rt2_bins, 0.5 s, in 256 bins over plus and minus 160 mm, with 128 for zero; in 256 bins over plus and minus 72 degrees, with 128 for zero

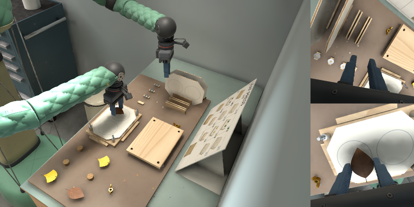R 646 176 87, -1 -1 -100, 0 -100 1, 44. L 779 394 207, 18 -13 -98, 28 -94 18, 24. Base. Camera 1178 -439 888, -35 64 -69, 86 51 3

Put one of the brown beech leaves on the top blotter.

0 129 139 113 128 128 129 161 171 178 125 140 143 103 200 128 128 128
